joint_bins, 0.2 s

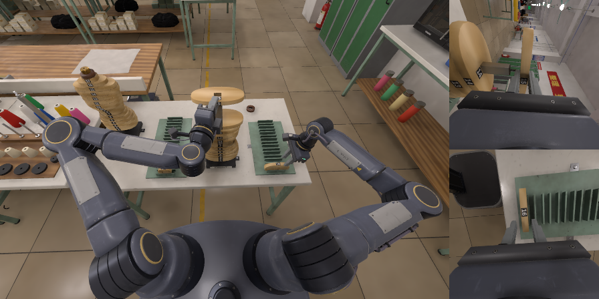R joints 69 77 84 102 97 -84 -58, 443 -295 99, 0 26 -97, 100 0 0, 31. L joints 26 65 80 134 17 -86 5, 491 13 400, 96 -26 -1, 1 0 100, 16. Torso joints 535. Base. Camera 45 -4 789, 56 -2 -83, -3 -100 0

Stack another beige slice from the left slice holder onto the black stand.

128 128 128 127 128 128 128 73 124 130 125 128 123 125 130 0 128 128 128 128
